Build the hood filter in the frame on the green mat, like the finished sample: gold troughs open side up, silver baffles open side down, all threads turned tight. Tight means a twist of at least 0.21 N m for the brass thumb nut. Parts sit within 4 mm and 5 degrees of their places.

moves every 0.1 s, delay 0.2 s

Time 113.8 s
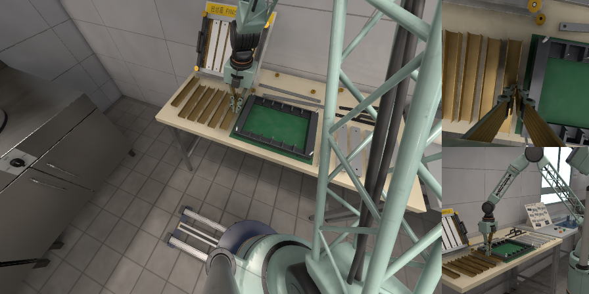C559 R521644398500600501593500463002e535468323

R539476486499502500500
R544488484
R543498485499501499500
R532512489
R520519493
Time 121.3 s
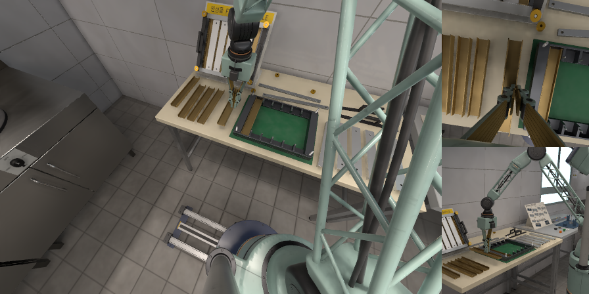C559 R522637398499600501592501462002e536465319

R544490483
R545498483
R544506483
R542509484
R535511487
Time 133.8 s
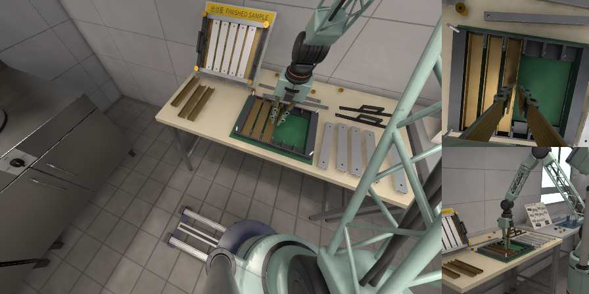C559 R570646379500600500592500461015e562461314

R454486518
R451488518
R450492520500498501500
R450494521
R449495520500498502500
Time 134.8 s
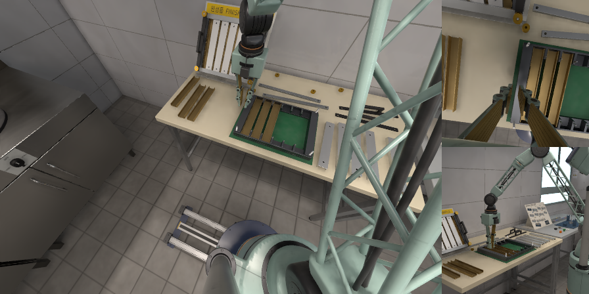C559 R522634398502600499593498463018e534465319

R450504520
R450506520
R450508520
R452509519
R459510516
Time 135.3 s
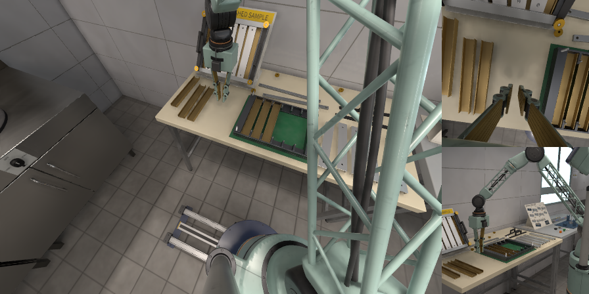C559 R495636409501600499593498463018e519474326

R467510513
R478512509
R488512506
R496509502
hold
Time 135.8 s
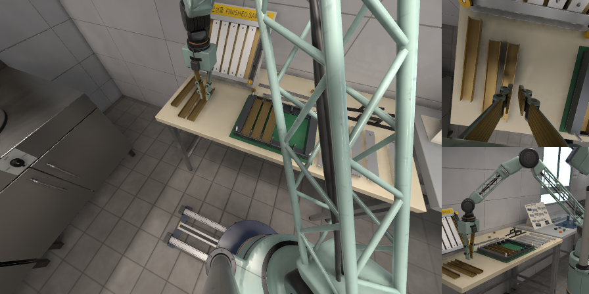C559 R478642416501600499593498463018e510482332

hold
hold
R500507501
R501514502
R501518501
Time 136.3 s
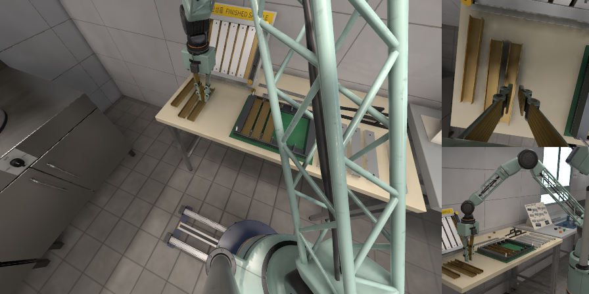C559 R477643416500600500593500463018e510483333

R500516500
R500512500
R500508500
R500503500
hold
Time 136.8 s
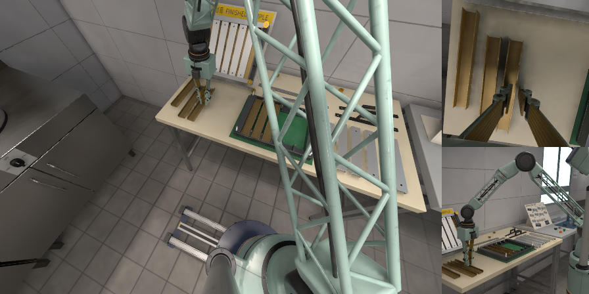C559 R477651416500600499593500463018e509486336

hold
R500500500500500500482
hold
hold
hold
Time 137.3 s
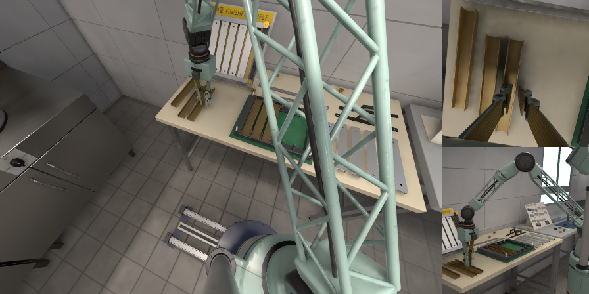C559 R477652416500600500593500463009e509487336

hold
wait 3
R504490498
R510481496
R525478490
R539483485
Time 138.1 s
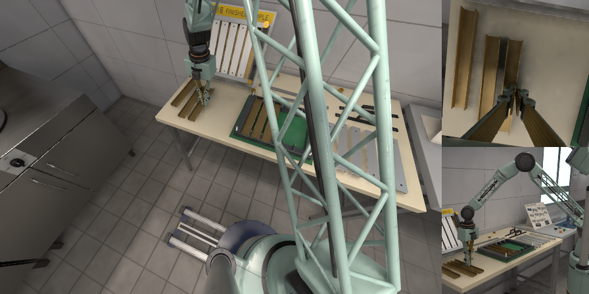C559 R479649415500600500593500463002e511484334

R546485482
R548485480
R548486480
R549486480
R549487481499502498500
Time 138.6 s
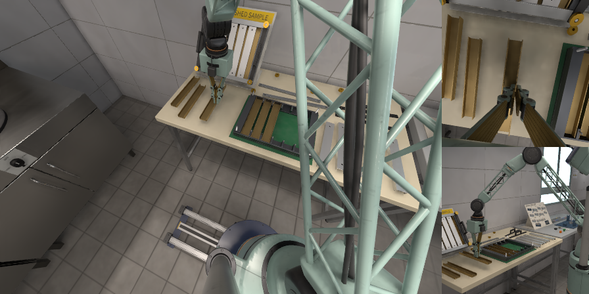C559 R500640407498600501593502463002e526471325

R549487481499503498500
R548487480
R548489480
R549494480
R550498480
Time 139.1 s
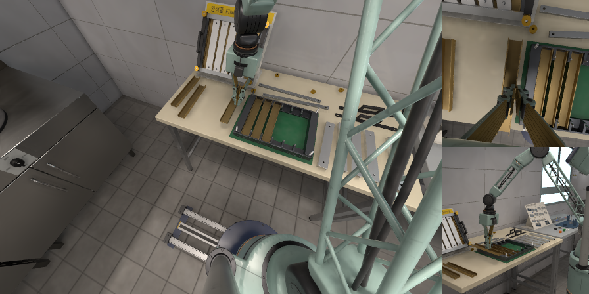C559 R526634396499600501592502461002e541462315

R551502480
R550504480
R550505481
R550506480
R549506480
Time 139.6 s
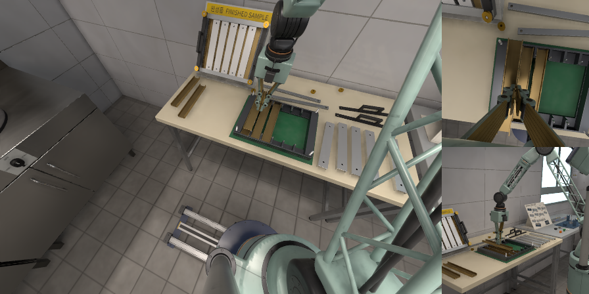C559 R553634385498600501592502461002e555458309

R547506481
R541506484
R533507488
R521509492
R511510495
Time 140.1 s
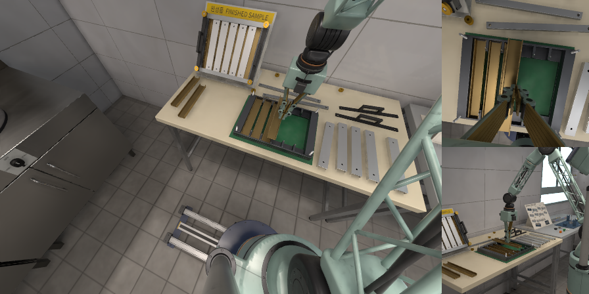C559 R577637376498600501592502461002e568457307

R504507499
R502503500
hold
hold
hold
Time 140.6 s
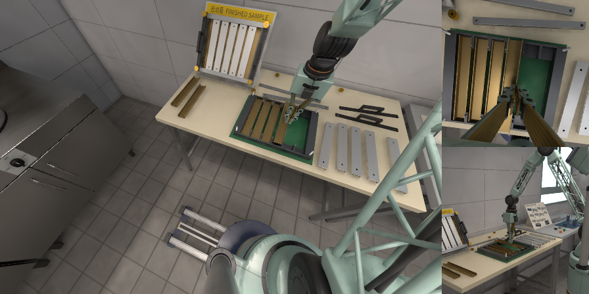C559 R582641374500600500592500461002e569458309

R500501500
R500502500
R500503500
R500504500
R500505500
R500504500
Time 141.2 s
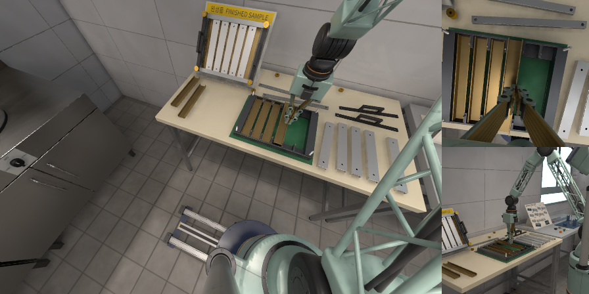C559 R582642374500600500592500461002e570459310

R500504500
R500504500
R500505500
R499504500
R500504500
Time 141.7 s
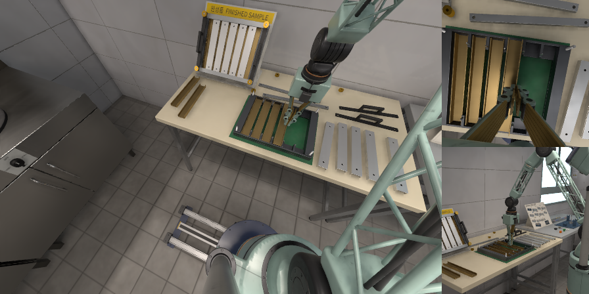C559 R582645374500600500592500461002e570460312

R500504500
R500505500
R500505500
R500505500
R500504500
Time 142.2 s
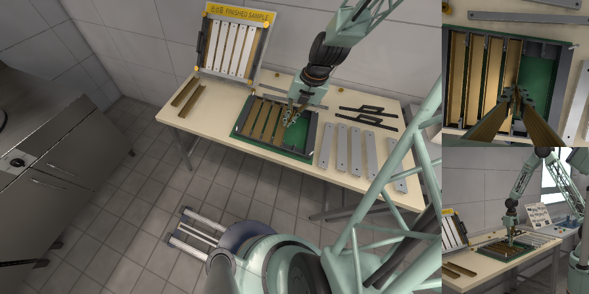C559 R582648374500600500592500461002e570462314

R500503500500500500510
R500501499500500500509
hold
R500500500
hold
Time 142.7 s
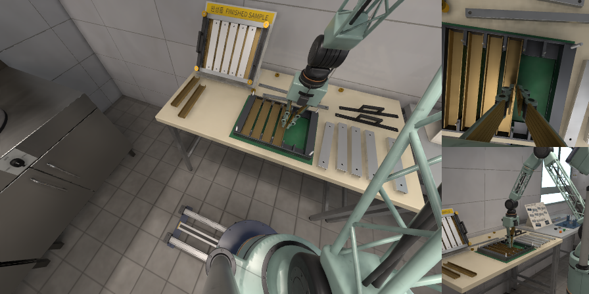C559 R582649374500600500592500461016e571462315

hold
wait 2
R499489500
R495478502500500500503
R480476507
R464483515
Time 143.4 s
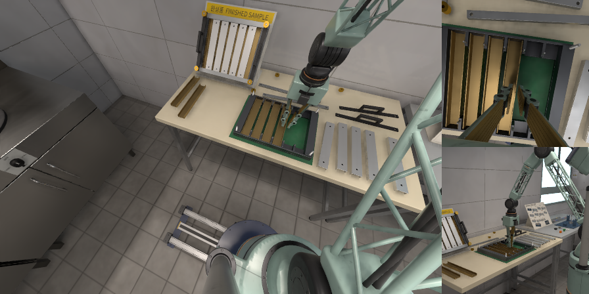C559 R581644374500600500592500461015e569460312

R454488520
R451491520
R450494520
R449494520
R449495521
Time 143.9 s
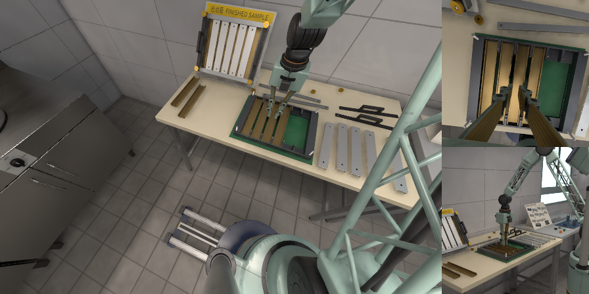C559 R558637383502600500592498461018e555459312

R449496521
R449497520500499502500
R449497520500497502500
R448499521
R449499521
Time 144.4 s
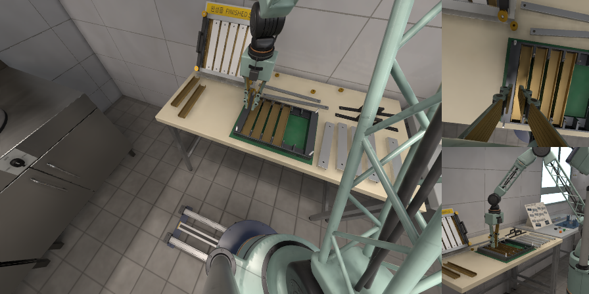C559 R531635394502600499593498463018e540463316

R449500521
R449501520
R449502520
R449503521
R449503521
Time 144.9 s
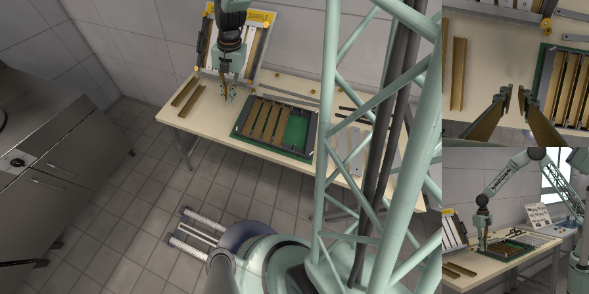C559 R503635405502600499593498463018e525470323

R449505521
R450506521
R450506521
R450507520
R452508519
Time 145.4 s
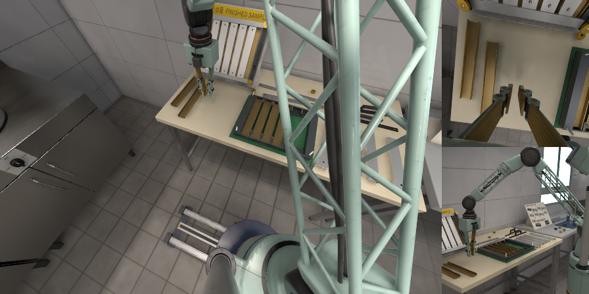C559 R476636416502600498593498463018e510481330

R459509518
R467509515
R479511509
R488512505
R495509503
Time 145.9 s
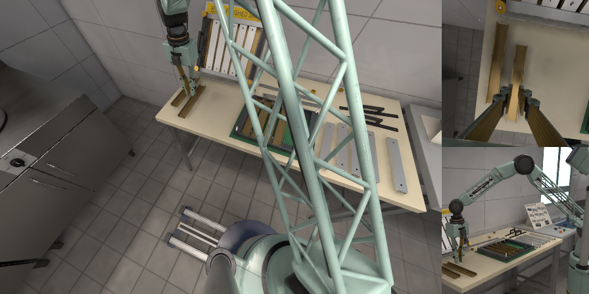C559 R456641424502600498593498463018e498492337

hold
hold
R501499500501500501500
R500500500
hold
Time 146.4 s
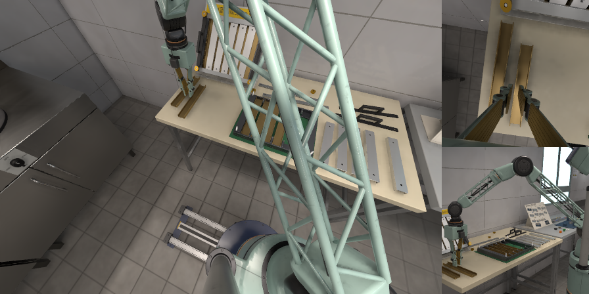C559 R455643425501600500593499463018e498493337

R500502500
R500507500
R500514501
R500518501
R501516500
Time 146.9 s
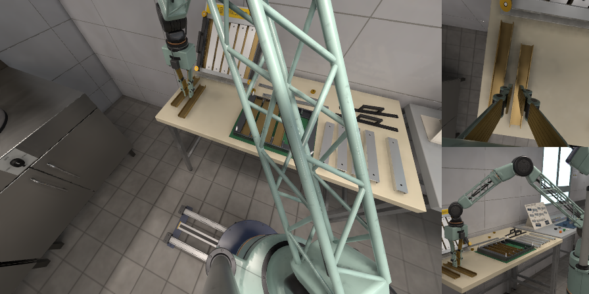C559 R455646425500600500593500463018e497494338

R500512500
R500508500
hold
R500500500
hold
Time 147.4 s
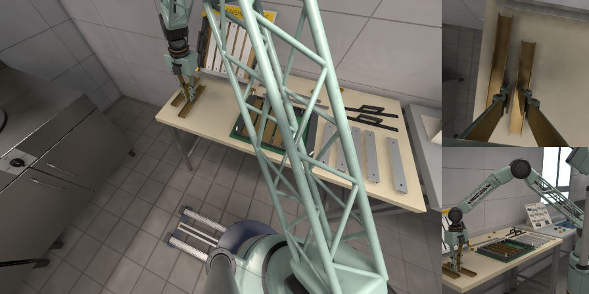C559 R455652425500600500593500463018e497497340

R500500500500500500482
hold
hold
hold
hold
hold
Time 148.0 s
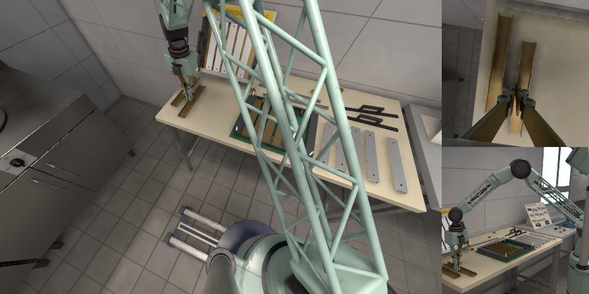C559 R455652425500600500593500463002e497497340

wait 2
R505490498
R512481495
R527479489
R540486484
R548488481
R550487480
